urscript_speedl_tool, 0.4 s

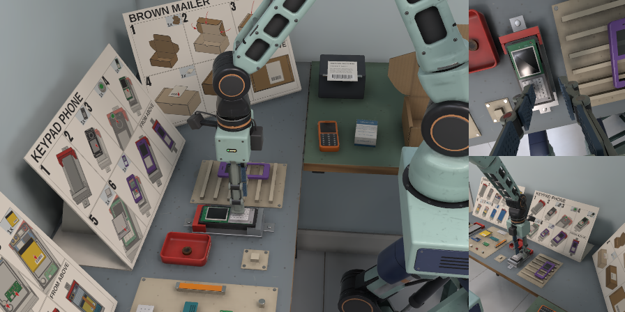R -33 804 907, 0 100 1, 14 -1 99, 41. Camera 870, -3 61 79, 100 5 0

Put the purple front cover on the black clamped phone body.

speedl(in_tool([0.016, 0.201, -0.001, 0.00, 0.00, 0.00]), a=5)
rq_move(140)
